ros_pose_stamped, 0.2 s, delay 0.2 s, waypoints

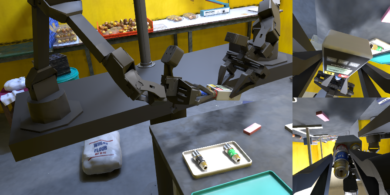R 380 -56 935, 1 95 -30, -99 -4 -16, 31. L 364 23 913, 1 -74 -67, 100 1 0, 54. Camera 900 -416 1245, -84 30 -45, 38 92 -10
right_pose: {position: {x: 0.3798, y: -0.0558, z: 0.9351}, orientation: {x: -0.614, y: 0.523, z: 0.380, w: 0.454}}
right_gripper: {position: 0.0305}
left_pose: {position: {x: 0.3639, y: 0.0230, z: 0.9132}, orientation: {x: 0.643, y: 0.650, z: -0.283, w: 0.289}}
left_gripper: {position: 0.0544}

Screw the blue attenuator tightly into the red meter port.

right_pose: {position: {x: 0.3802, y: -0.0559, z: 0.9348}, orientation: {x: -0.621, y: 0.513, z: 0.374, w: 0.460}}
left_pose: {position: {x: 0.3645, y: 0.0231, z: 0.9135}, orientation: {x: 0.644, y: 0.650, z: -0.281, w: 0.290}}
left_gripper: {position: 0.0444}
